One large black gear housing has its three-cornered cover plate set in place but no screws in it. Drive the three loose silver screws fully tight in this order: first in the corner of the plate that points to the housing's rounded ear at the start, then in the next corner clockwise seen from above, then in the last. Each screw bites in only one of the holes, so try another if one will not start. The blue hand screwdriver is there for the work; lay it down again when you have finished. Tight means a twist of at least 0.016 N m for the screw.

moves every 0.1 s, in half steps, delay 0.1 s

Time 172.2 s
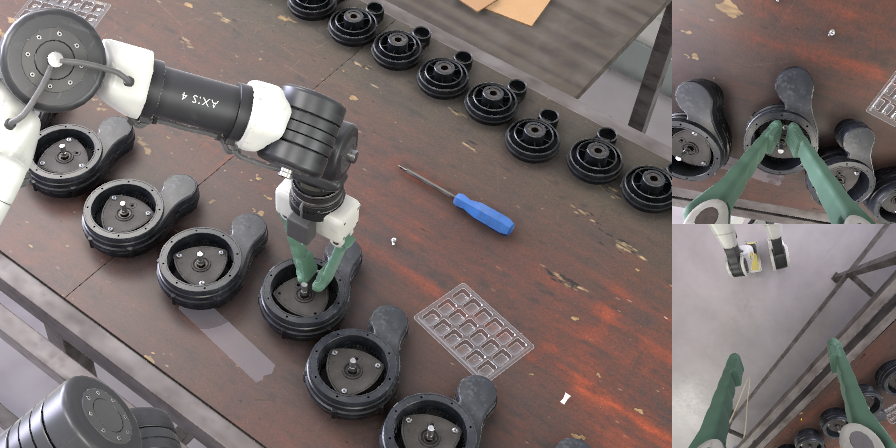C550 R468761354500600500489500599124e472678282 L503797478500600500583500444007e434690465

hold
L502498500
hold
hold
L500502500
hold
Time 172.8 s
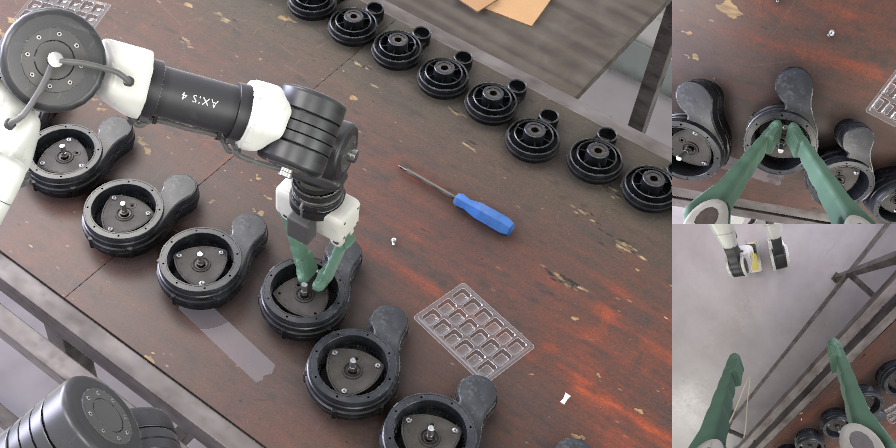C550 R468761354500600500489500599124e472678282 L503797478500600500583500444007e434690465

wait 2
L500502500
L500506500
L500508500
L500506500
L500504500
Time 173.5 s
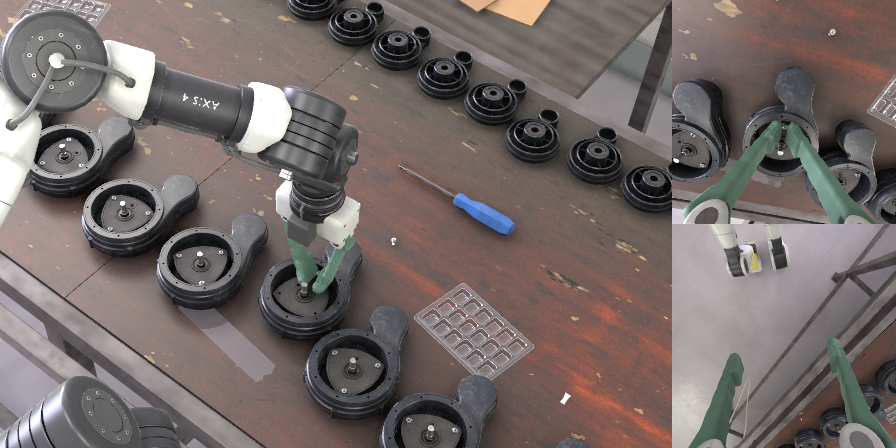C550 R468761354500600500489500599124e472678282 L503798478500600500583500444007e435690465

hold
hold
L498504500
L498506500
hold
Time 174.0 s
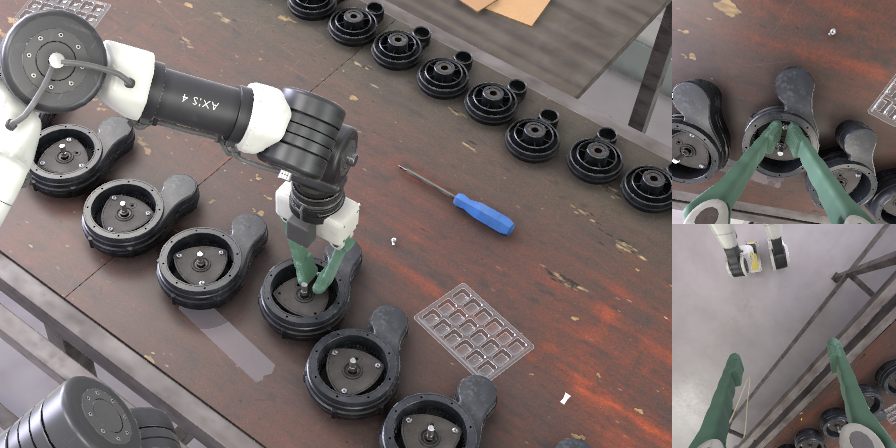C550 R468761354500600500489500599124e472678282 L503798478500600500583500444007e435690465

hold
hold
L500504500
hold
hold
L500504500500500500505
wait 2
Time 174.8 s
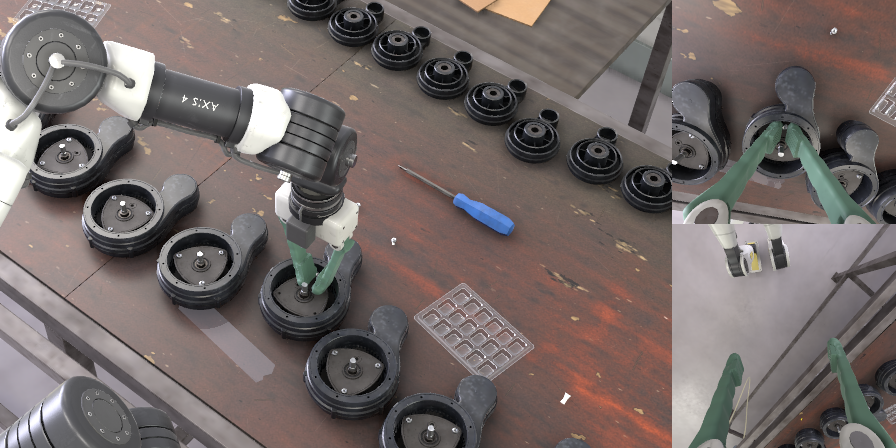C550 R468761354500600500489500599124e472678282 L503799478500600500583500444007e435690465

hold
hold
hold
L500488502
L500470502
L500458500
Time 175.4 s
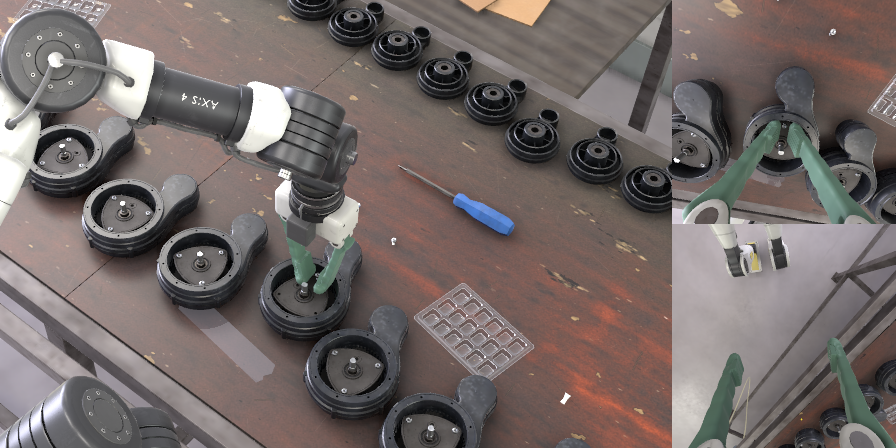C550 R469761354500600500489500599124e472678282 L503797478500600500583500444012e434690465

L502458504500502500503
L512466535500518500500
L524478569500538500500
L526498583500560500500
L526512583500578500500
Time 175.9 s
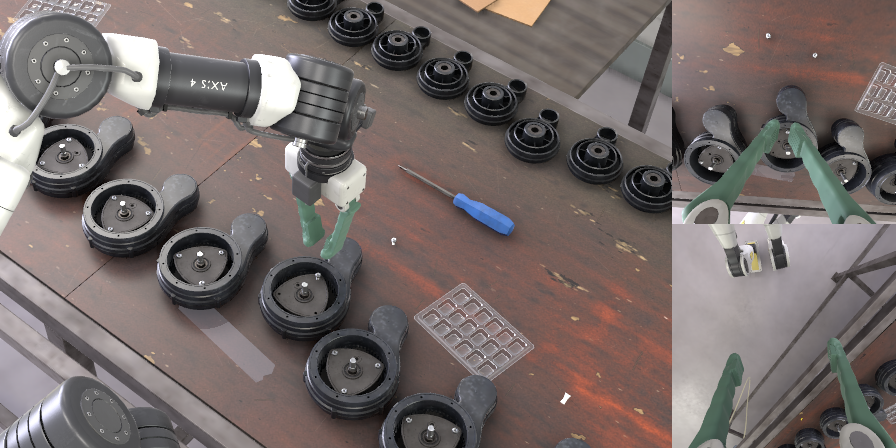C550 R468761354500600500489500599124e472678282 L507789490500600499564500423015e439688460

L524518583502586500500
L526520581502584498500
L524526575500564498500
L520536567502538498500
L517544559502518498500
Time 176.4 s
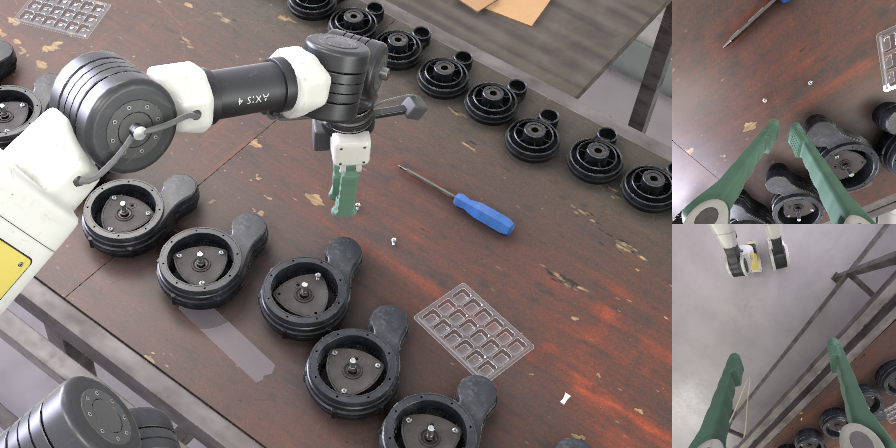C550 R468761354500600500489500599124e472678282 L513794510499600499508499400015e450699457

L515544551
L510530532
L505512512
hold
hold
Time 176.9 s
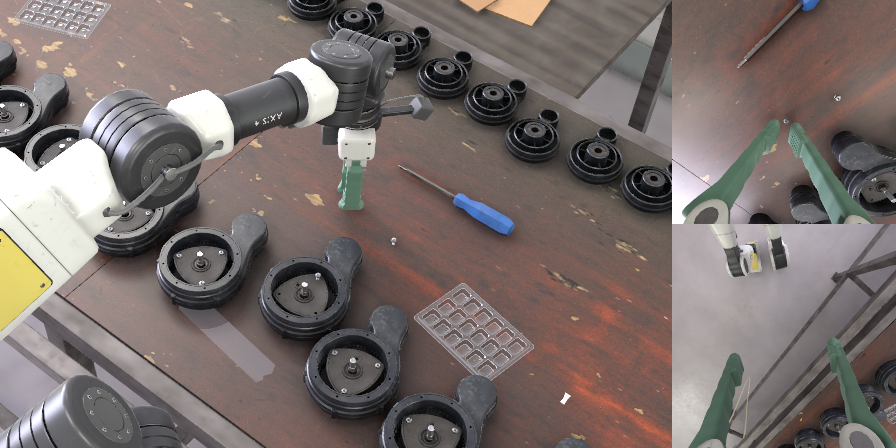C550 R469761354500600500489500599124e472678282 L516801518499600500503500400015e455716460

L502508498
L504520498
L502520498
L502514500
L500508500
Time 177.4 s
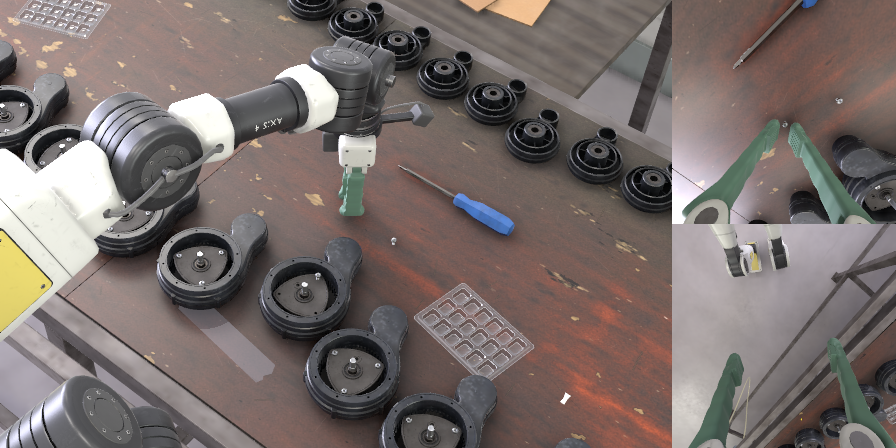C550 R468761354500600500489500599124e472678282 L517805518500600500503500400015e455717460

L500506500
hold
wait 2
L500500500500500500495
hold
hold
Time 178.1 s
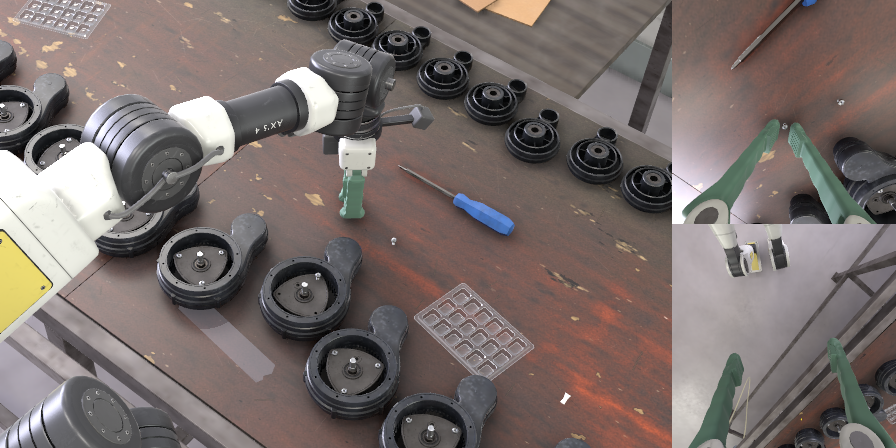C550 R468761354500600500489500599124e472678282 L517806518500600500503500400015e455718460

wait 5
L500500500500500500503
L500500500500500500503
L500500500500500500503
L500500500500500500497
hold
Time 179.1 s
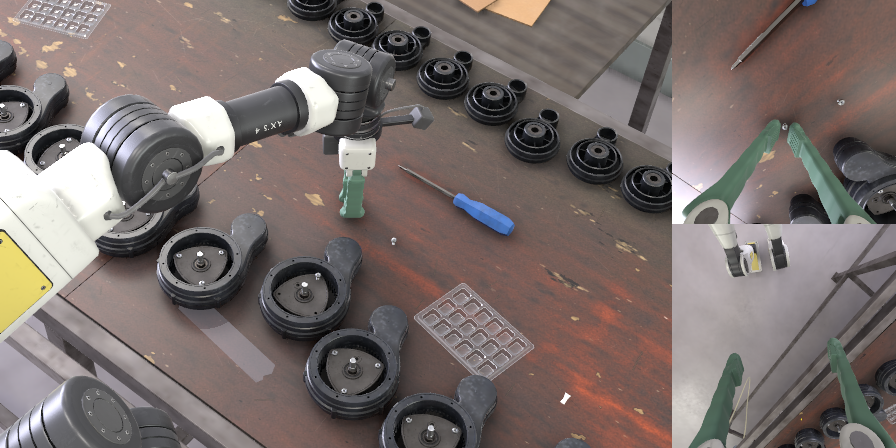C550 R468761354500600500489500599124e472678282 L517806518500600500503500400013e455718460

hold
hold
hold
L500482500
L498464496
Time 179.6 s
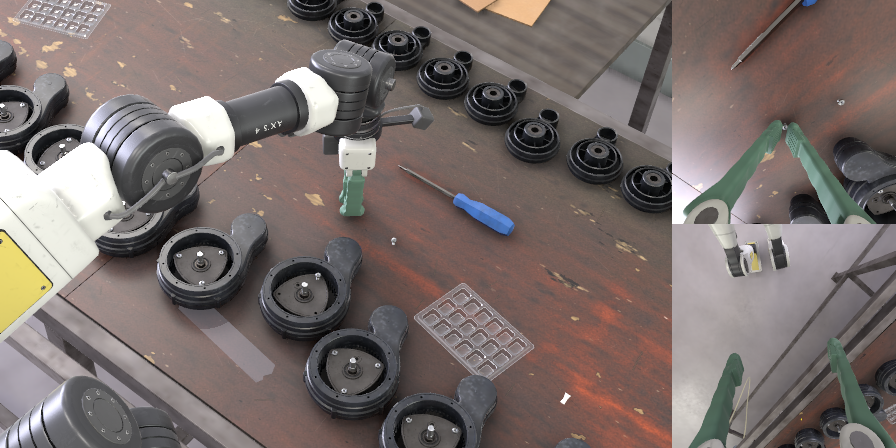C550 R468761354500600500489500599124e472678282 L517805518500600500503500400007e455718460

L495452480e495458490
L492448462e491446488
L489450450500504500500e487448491
L483462435500528502500e474442497
L476474419500554502500e454432508
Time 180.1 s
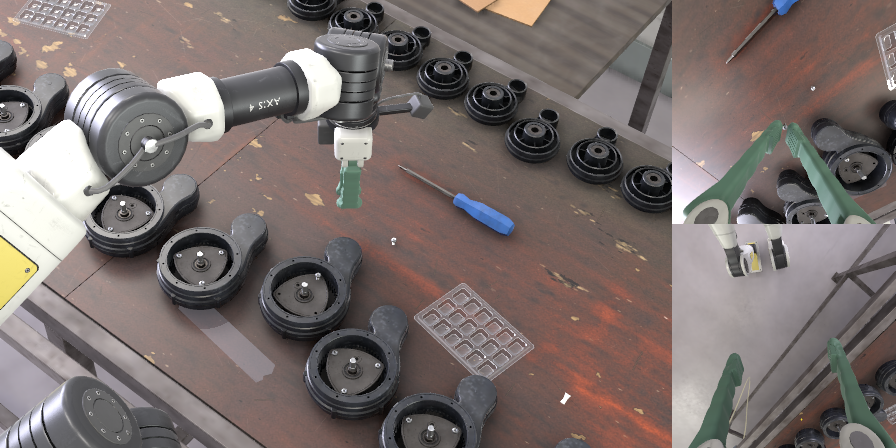C550 R468761354500600500489500599124e472678282 L515792509501600500499500400007e453706458

L471480405498572502500e443438517
L468486396498584502500e443452521
L470490393500590502500e447460517
L470492393500590502500e454458506
L473502403498576502500
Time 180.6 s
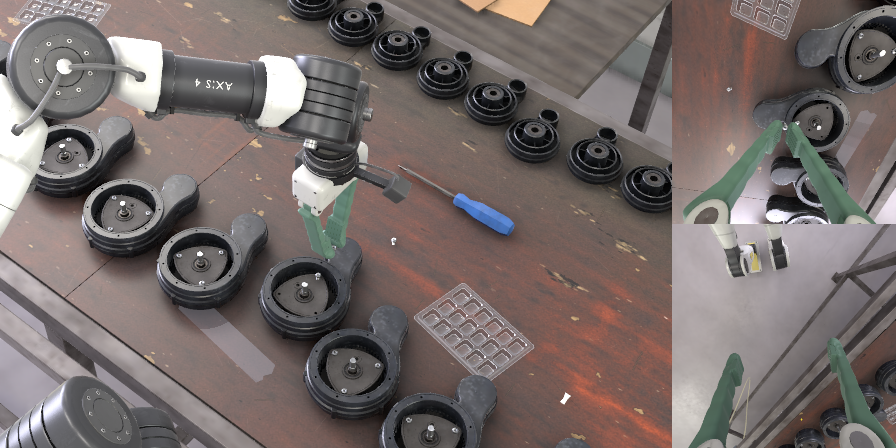C550 R468761354500600500489500599124e473678282 L506788480501600501426501433007e435687463

L478516419498556502500e480488505
L485520449498532502500
L495512480496512500500
hold
hold
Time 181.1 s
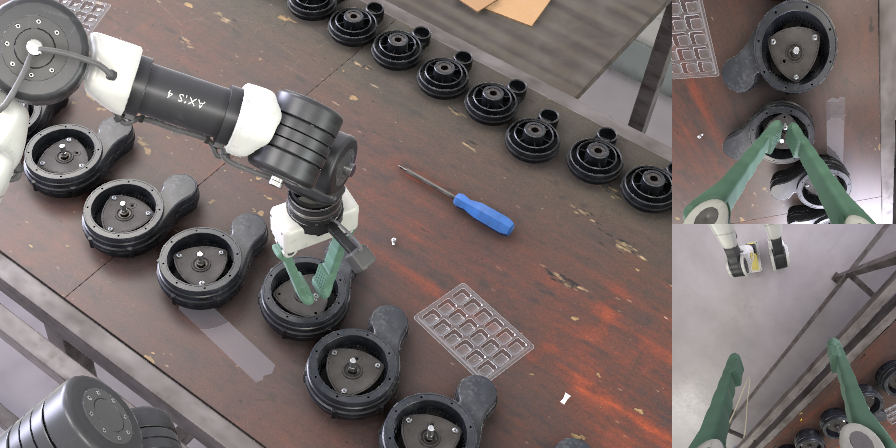C550 R469761354500600500489500599124e472678282 L503791468500600500410500456007e432686464

L500504500500498500500
L500512500
L500524500500498502500
L500530500
L500524500
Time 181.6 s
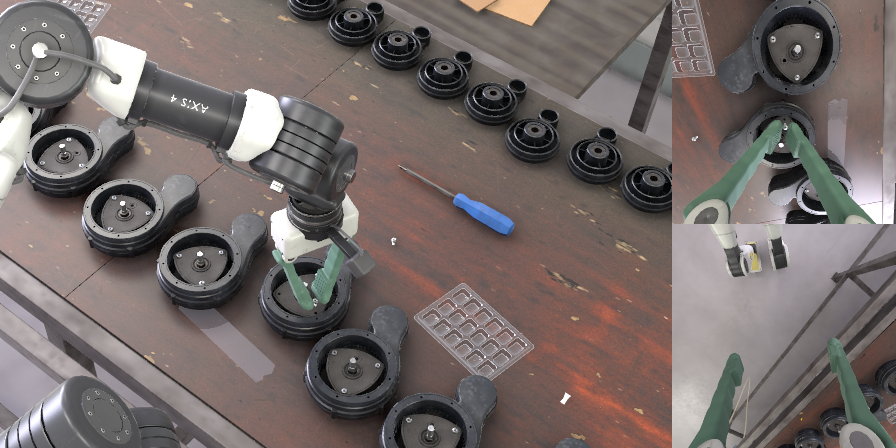C550 R468761354500600500489500599124e472678282 L502794468499600500411499455007e433687464

L500514500
hold
hold
L500500500
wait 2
L500502500
L500506500
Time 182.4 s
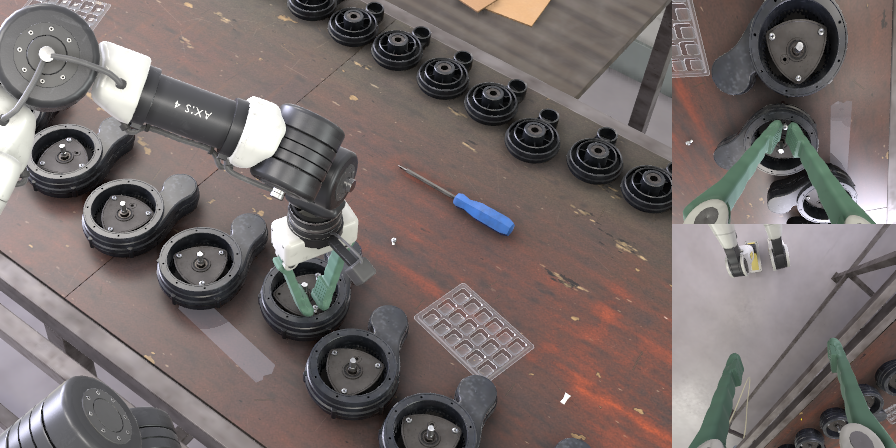C550 R468761354500600500489500599124e472678282 L503797468500600500411500455007e434689465

L500508500
L500506500
L500504500
hold
hold
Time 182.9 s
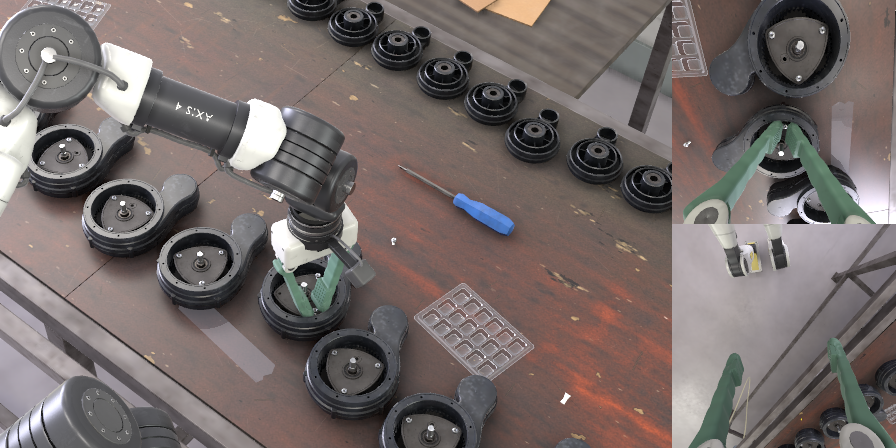C550 R468761354500600500489500599124e472678282 L502798468500600500411500455006e434689465

L500504500
hold
L500506500
L500506500500500500506
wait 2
L500506500
hold
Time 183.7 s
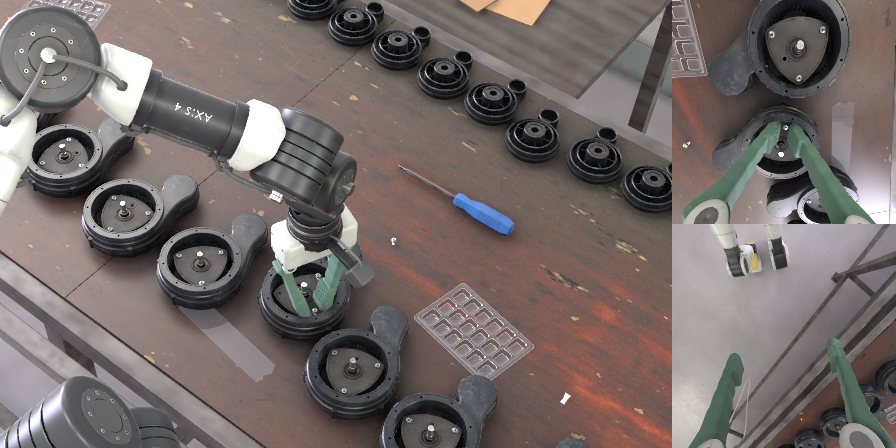C550 R468761354500600500489500599124e473678282 L502799468500600500411500455012e434690465

hold
L500486500
L500468500
L502458500
L502460502500496500503
L515466517500478500500
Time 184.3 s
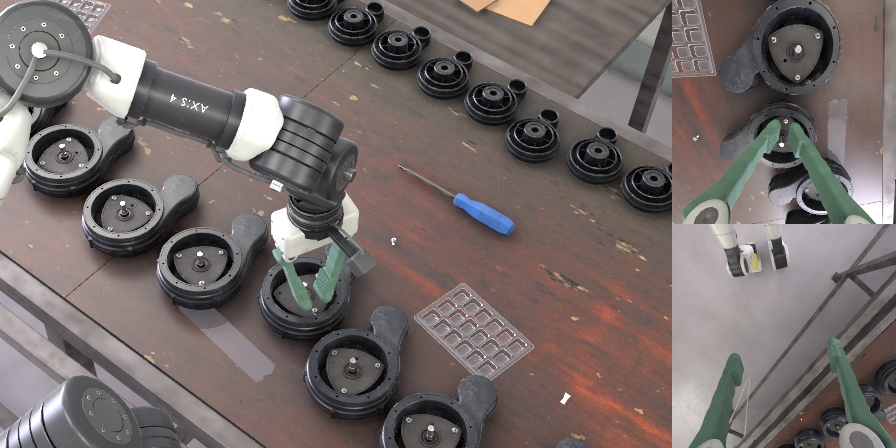C550 R468761354500600500489500599124e472678282 L503791468500600500411500454012e432686463

L528474535500456498500
L528488533502430498500e516520503
L521500523502412498500
L515504517502404496500
L513504517500402496500
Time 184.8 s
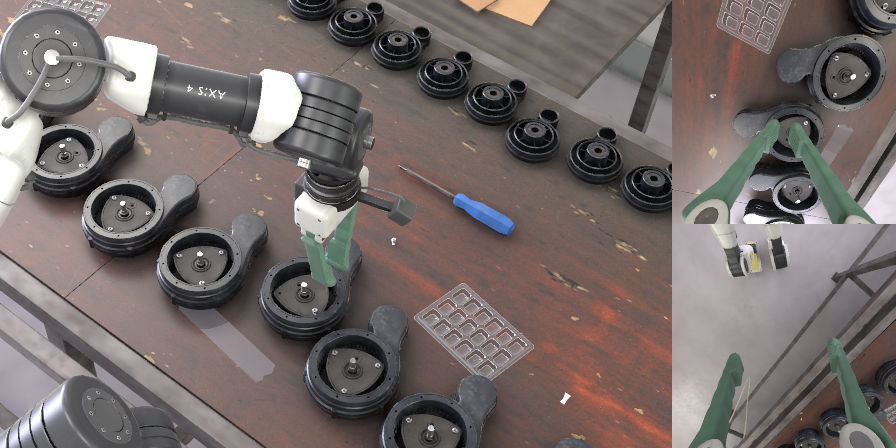C550 R468761354500600500489500599124e472678282 L509788475502600501452502412015e436689463

L513504517500402494500
L515506517500402494500
L515504517500404494500e507524510
L513504517498404494500e507528512
L515502517498402494500e506524508
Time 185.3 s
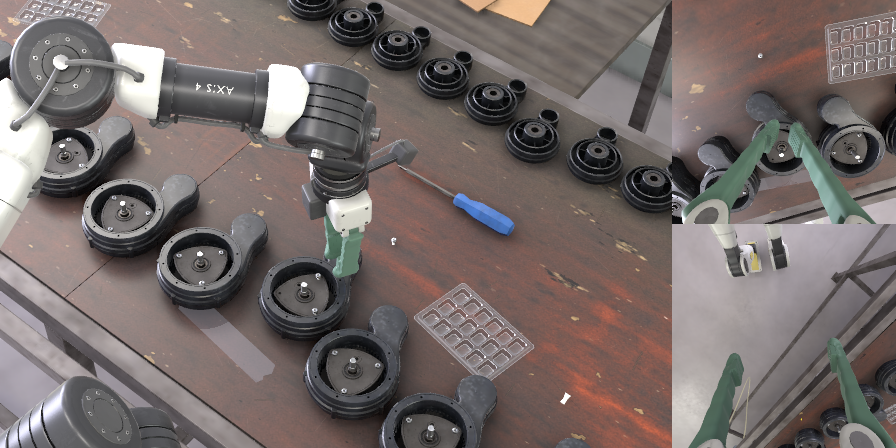C550 R468761354500600500489500599124e473678282 L513789479505600504542501409015e437695466

L515504517498402494500e512522503
L515504515496404492500
L515504517496404492500
L513504517496402492500
L513504517496402492500
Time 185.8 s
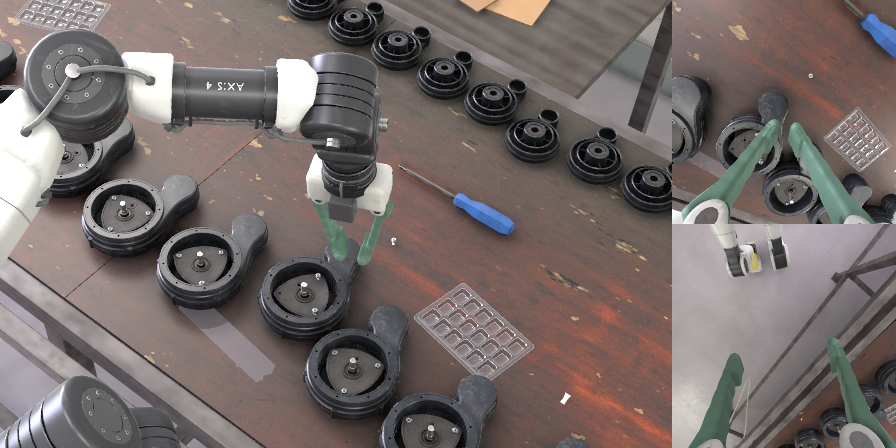C550 R468761354500600500489500599124e473678282 L517790484508600506598494480015e439701468

L515504517493404490500
L515504515493404490500
L515504515493402490500e508524504
L515504517491402490500
L515504519491404488500
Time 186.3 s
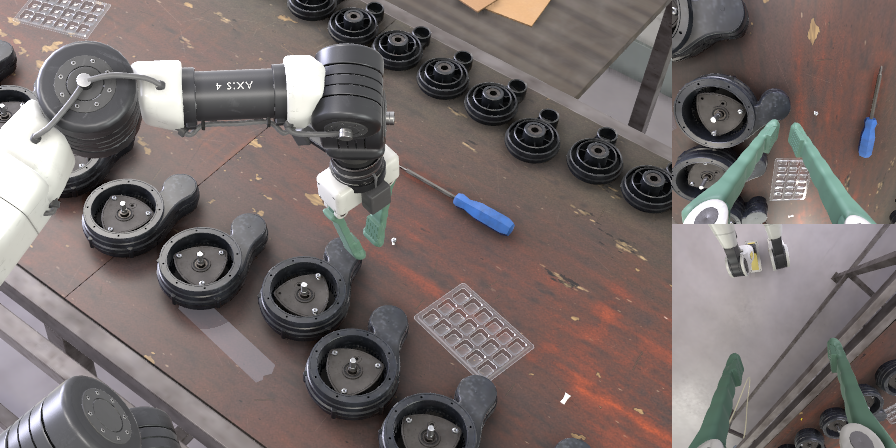C550 R468761354500600500489500599124e473678282 L521791488511599508573487567015e442706468

L515502517491404488500
L513504515491404488500
L515504515489404489500
L515504517489404487500
L517506519489408487500
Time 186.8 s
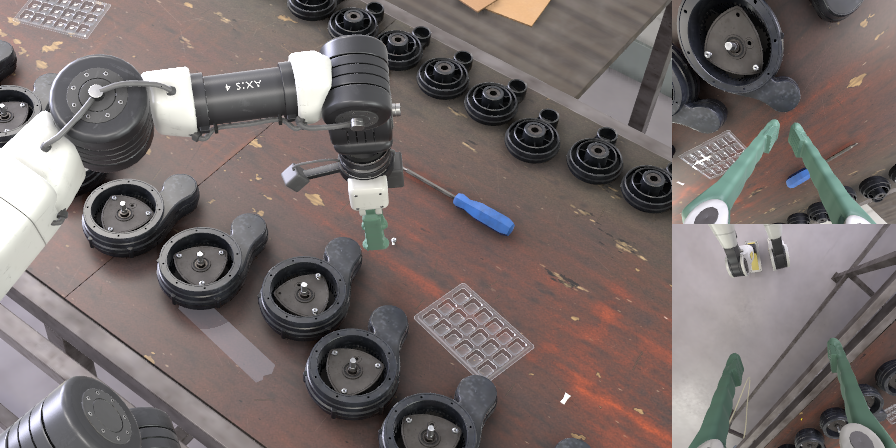C550 R468761354500600500489500599124e473678282 L525792494514598510479493598015e445712468

L519516523491426490500
L526524529494450494500
L530536534498474496500e546522462
L532544538500492498500e555532449
L523528527e544526460
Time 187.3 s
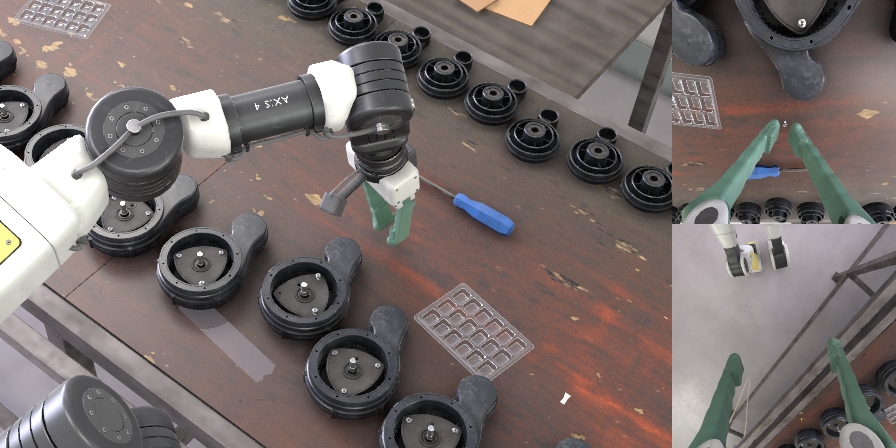C550 R469761354500600500489500599124e473678282 L531798501515598511441500581015e453716462

L511510511
hold
hold
L502510498
L506518498
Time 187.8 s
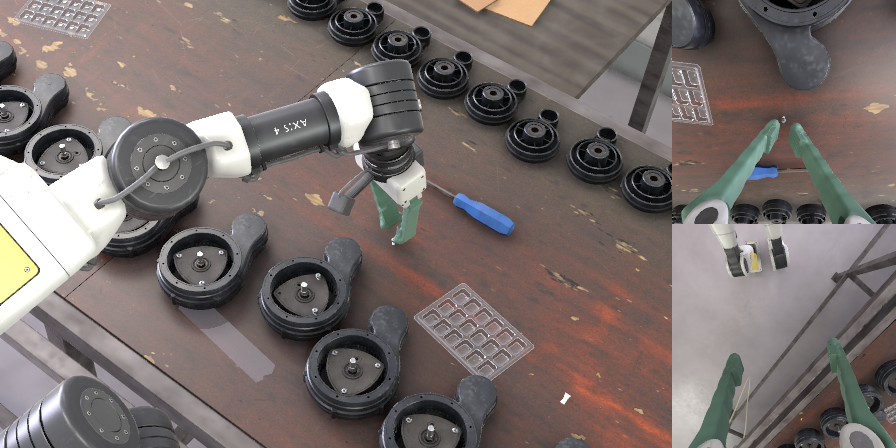C550 R468761354500600500489500599124e472678282 L533801503515598511442500581015e459720456

L504518500e494500504
L500514500
L498510500
hold
hold
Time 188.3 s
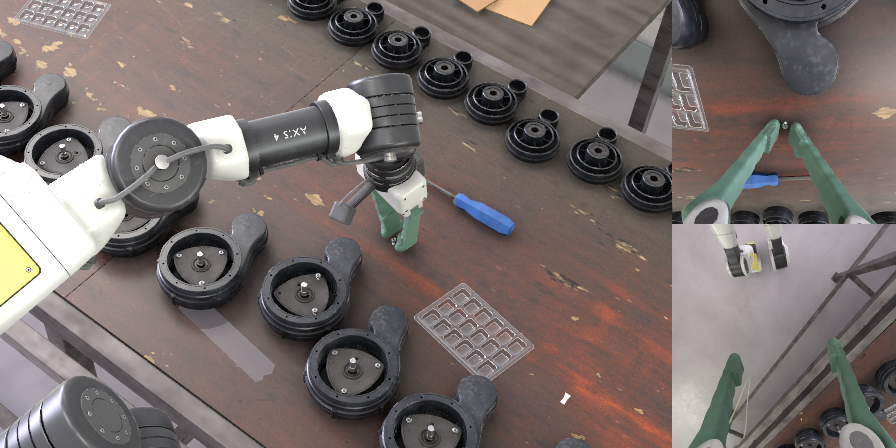C550 R468761354500600500489500599124e472678282 L534805503515598511442500581015e458721457

L500502500
hold
L500500500
L500500500500500500495
hold
hold
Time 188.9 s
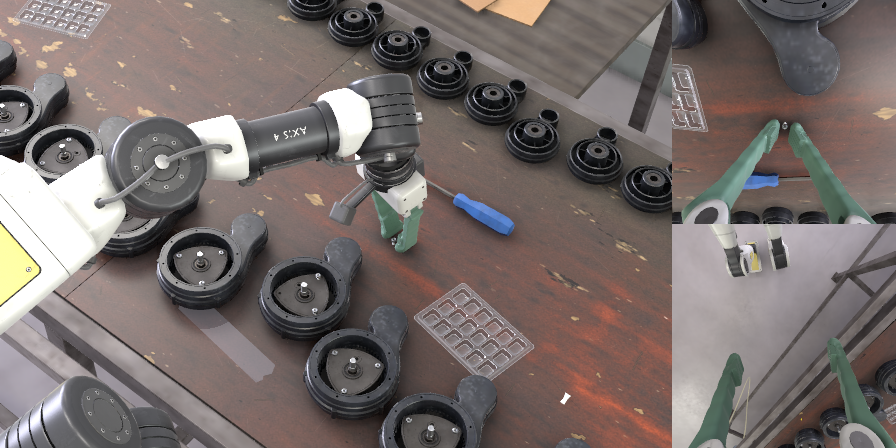C550 R468761354500600500489500599124e472678282 L534805503515598511442500581015e458721458

hold
L500500500500500500497
hold
hold
hold
L502482500
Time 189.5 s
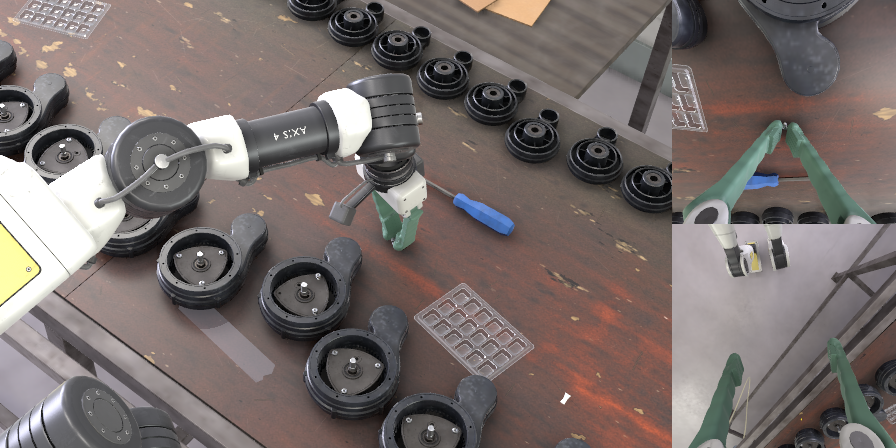C550 R468761354500600500489500599124e472678282 L534805503515598511442500581007e458721458

L498464498e492466500
L481448485e461442528
L460442472e434436548
L450448467500508500500e423446554
L444466461498522502500
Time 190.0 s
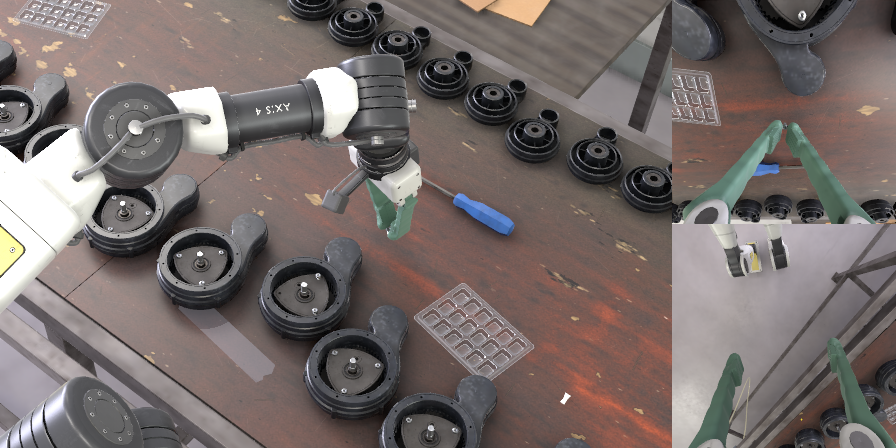C550 R469761354500600500489500599124e472678282 L530795500516598511442500581007e450710463

L442480455498532502500
L435486449498540502500
L427490446498546502500
L423492442498550502500e412482537
L419492438498552500500e413478529
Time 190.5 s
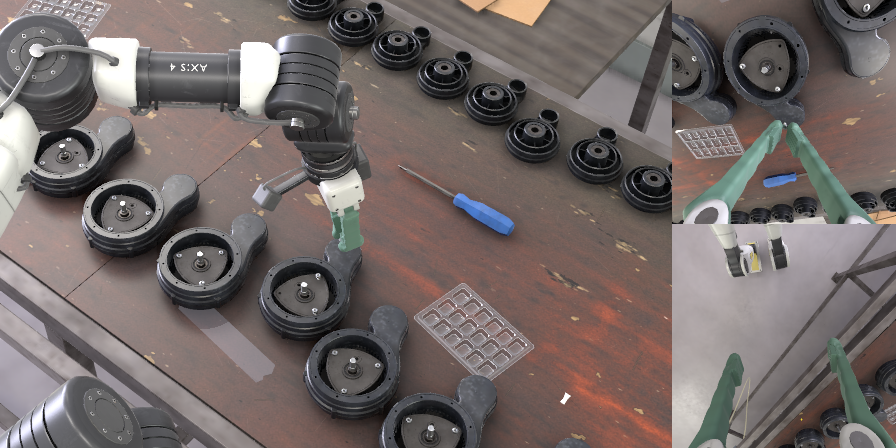C550 R468761354500600500489500599124e473678282 L513788487518598506470499595007e427703477

L425502440498546500500e423484522
L435518449498534502500e441498519
L458520468498520502500e467504512
L483510489
hold
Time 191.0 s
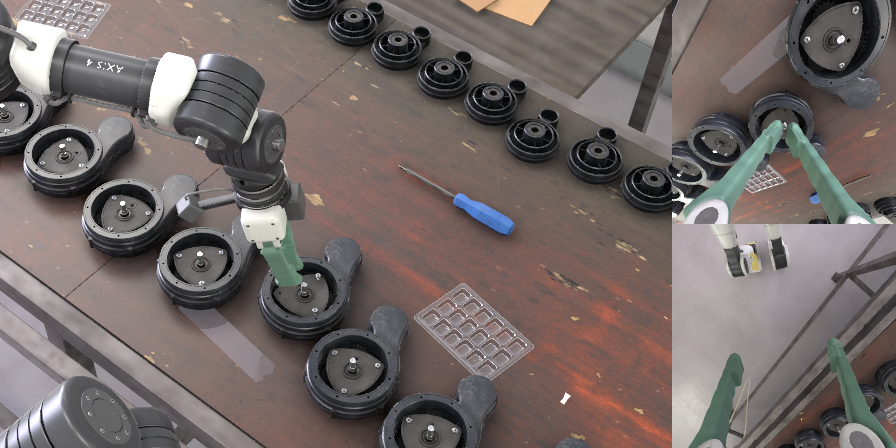C550 R468761354500600500489500599124e473678282 L494790473520598500506499600007e408701483

hold
L500506502500502500500
L500514502500504500500
L500524502
L500528500
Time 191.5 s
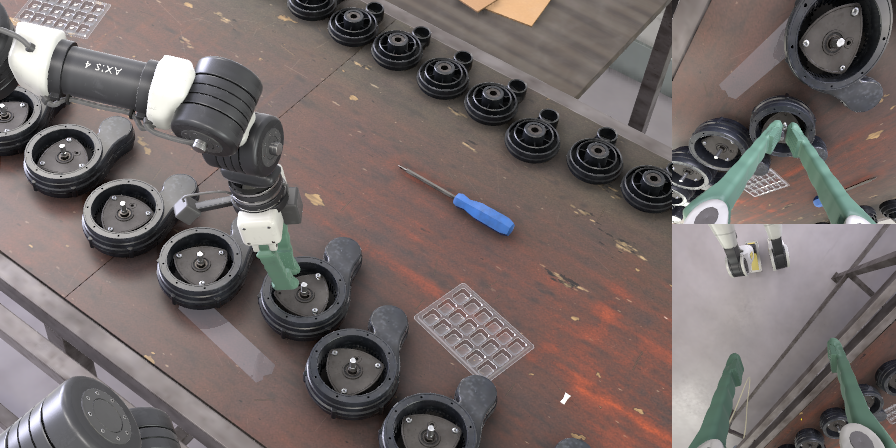C550 R468761354500600500489500599124e472678282 L494792474519598499507500600007e408702484

L498524500
L498514500
L500506500
hold
hold
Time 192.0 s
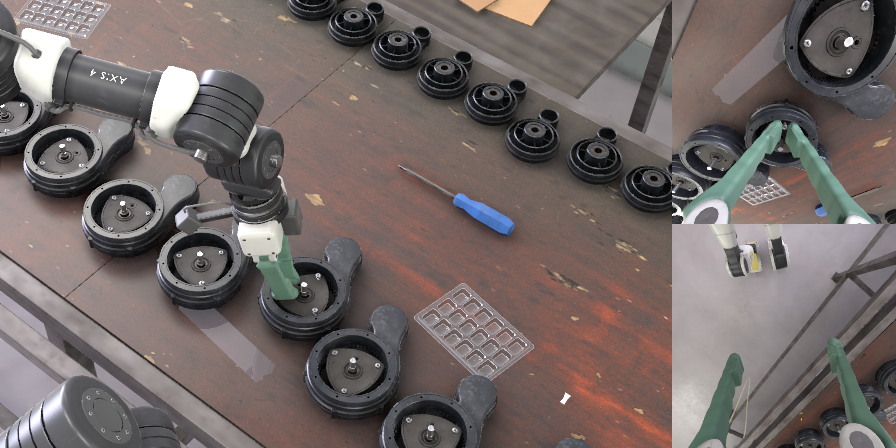C550 R468761354500600500489500599124e472678282 L494797474519598499507500600007e409704484

hold
L500498500
L500496500
L500498500
L500502500
hold
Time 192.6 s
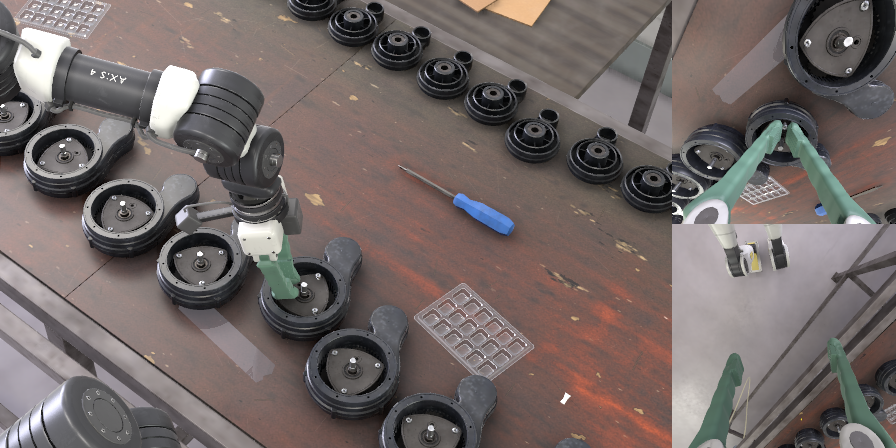C550 R468761354500600500489500599124e472678282 L494797474519598499507500600007e409704484

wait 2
L500498500
L502498500
hold
L500502500
hold
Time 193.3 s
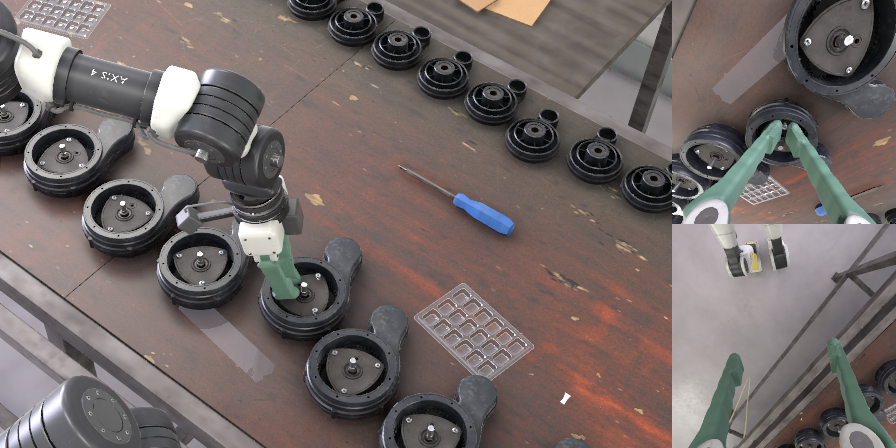C550 R468761354500600500489500599124e472678282 L494796474519598499507500600007e409703484

hold
hold
L500504500
L500506500
L500508500
L500506500
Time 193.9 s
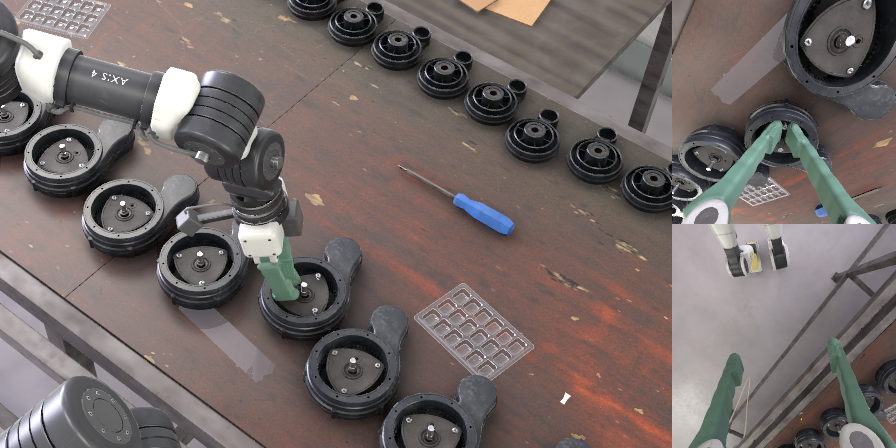C550 R468761354500600500489500599124e472678282 L494798474519598499507500600007e409704484

L500504500
hold
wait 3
L500500500500500500506
hold
hold
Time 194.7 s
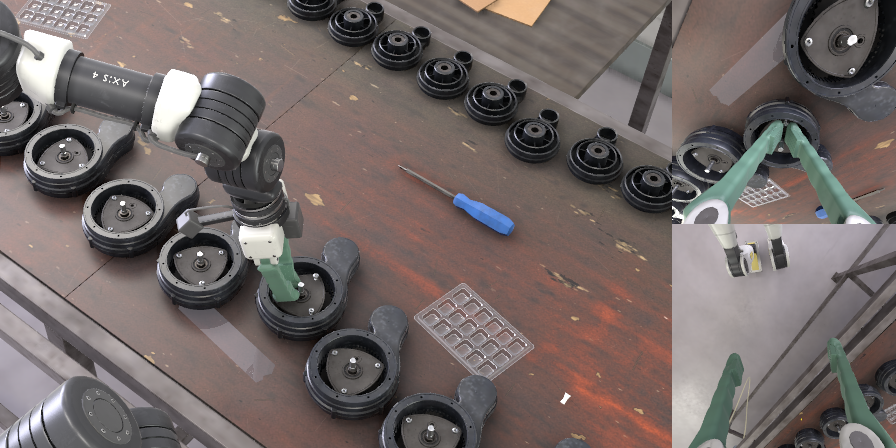C550 R468761354500600500489500599124e473678282 L494798474519598499507500600011e409704484

hold
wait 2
L500482500
L500466500
L500460500
L504460502500504500524
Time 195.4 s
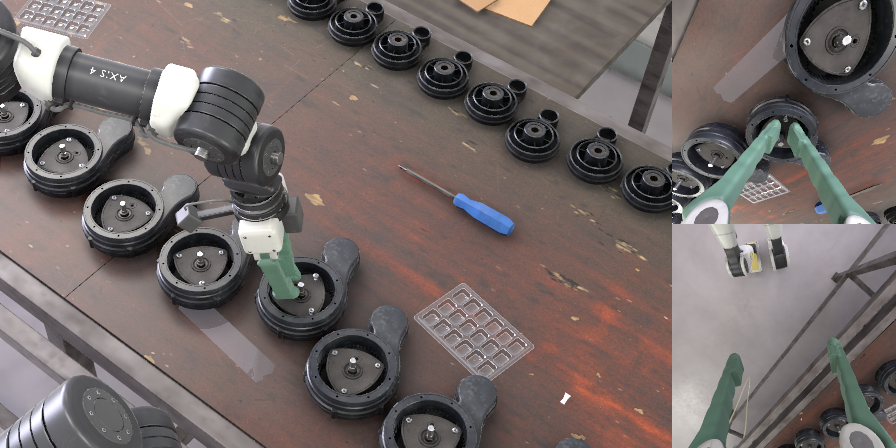C550 R468761354500600500489500599124e473678282 L494794474519598499507500600012e408703484

L527462515504520498500
L552468527510538495500
L556484531518562493500
L552498527522580491500
L548504528526588491500
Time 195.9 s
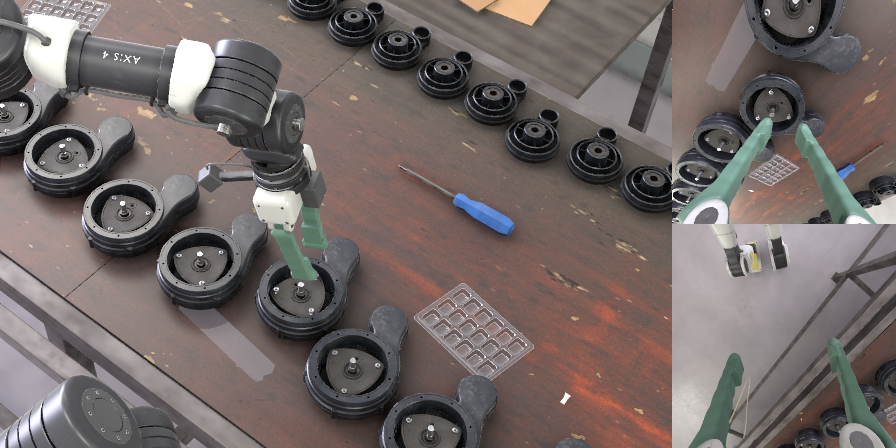C550 R469761354500600500489500599124e472678282 L504786479523597500543490590036e415696479

L548506528529592488500
L550506527531592488500
L550506527532592490500
L550506527534590492500
L550504527536590492500
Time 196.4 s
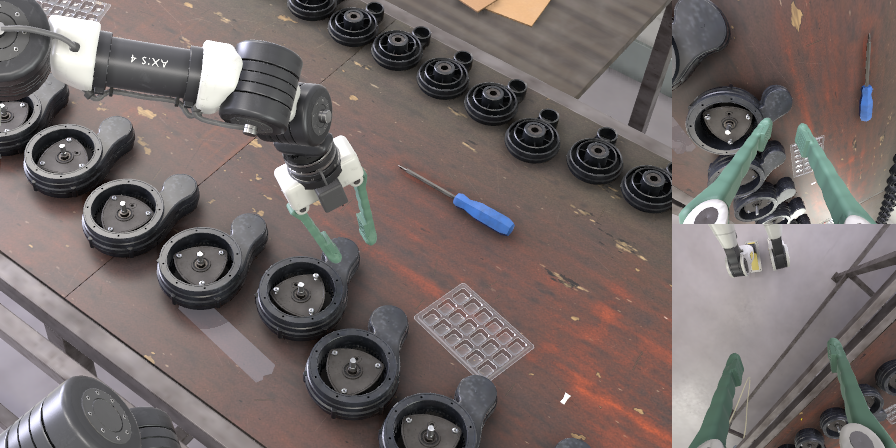C550 R468761354500600500489500599124e472678282 L518787487532595503593468519036e422693474

L550504527538590492500
L550504527540588492500
L549506525542588492500
L550506527542588494500
L550506527544586494500
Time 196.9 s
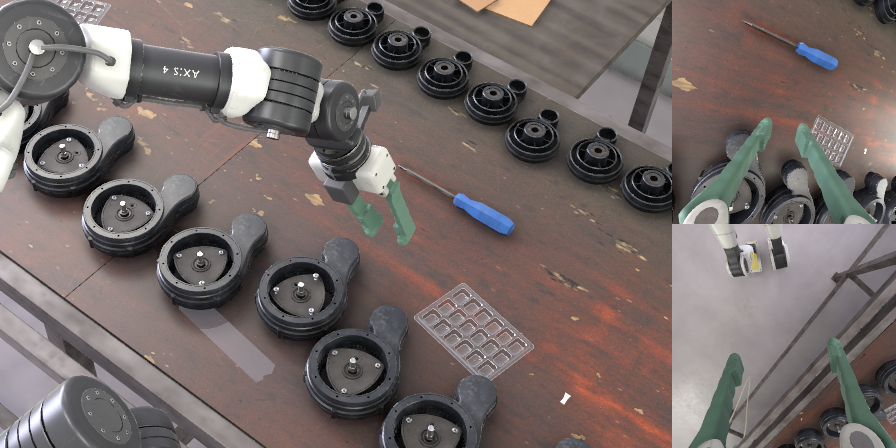C550 R468761354500600500489500599124e472678282 L532789494541591506569473433036e431692469

L550506527546584494500
L548504528548584495500
L548504528550584495500
L550506527552582495500
L550506527552580497500
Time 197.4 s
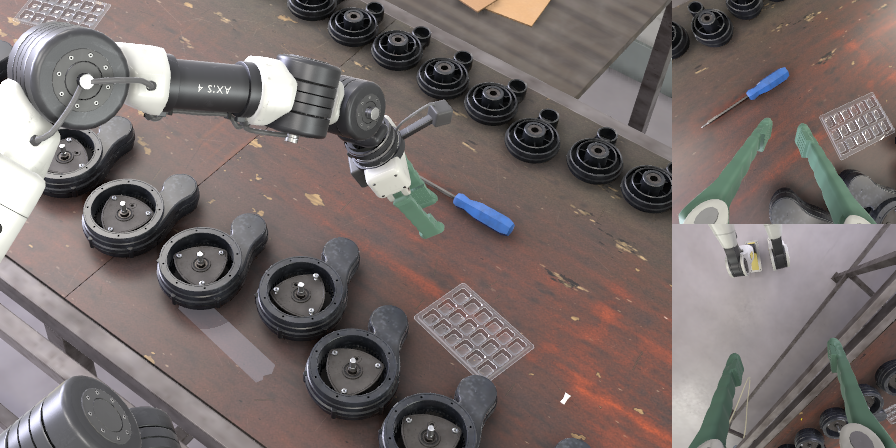C550 R468761354500600500489500599124e472678282 L544790501549587508503507400036e439694464

L550508529552576497500
L550512529550570497500e530544496
L550520533532544498500e530568506
L546530540e534588506
L528524529
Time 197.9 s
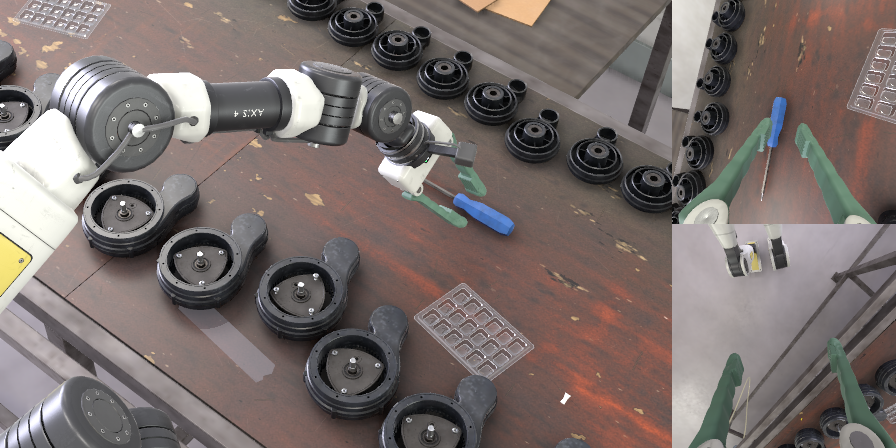C550 R468761354500600500489500599124e472678282 L558793509556582510445546430036e450706461

hold
L500496500
hold
L502502500
L514520501
